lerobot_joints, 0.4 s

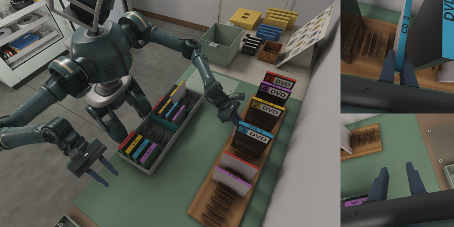R joints 98 89 -77 116 -102 68 30, 483 -418 293, 71 0 -71, 0 -100 0, 31. L joints 78 14 -79 60 -140 62 55, 725 90 135, 71 2 -70, 3 -100 0, 10. Torso joints 411. Base. Camera 795 -466 892, -39 47 -79, 82 57 -7
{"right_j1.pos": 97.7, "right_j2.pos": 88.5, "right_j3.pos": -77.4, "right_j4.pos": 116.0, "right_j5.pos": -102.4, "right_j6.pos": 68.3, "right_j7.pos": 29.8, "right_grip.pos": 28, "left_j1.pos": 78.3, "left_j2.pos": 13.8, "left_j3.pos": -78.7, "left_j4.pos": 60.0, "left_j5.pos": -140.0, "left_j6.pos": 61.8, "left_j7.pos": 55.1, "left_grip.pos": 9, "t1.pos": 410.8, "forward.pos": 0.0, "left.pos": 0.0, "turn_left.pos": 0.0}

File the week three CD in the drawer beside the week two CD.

{"right_j1.pos": 97.7, "right_j2.pos": 88.5, "right_j3.pos": -77.4, "right_j4.pos": 116.0, "right_j5.pos": -102.4, "right_j6.pos": 68.4, "right_j7.pos": 29.9, "right_grip.pos": 28, "left_j1.pos": 78.8, "left_j2.pos": 25.4, "left_j3.pos": -77.3, "left_j4.pos": 88.1, "left_j5.pos": -140.1, "left_j6.pos": 74.8, "left_j7.pos": 63.3, "left_grip.pos": 0, "t1.pos": 410.8, "forward.pos": 0.0, "left.pos": 0.0, "turn_left.pos": 0.0}
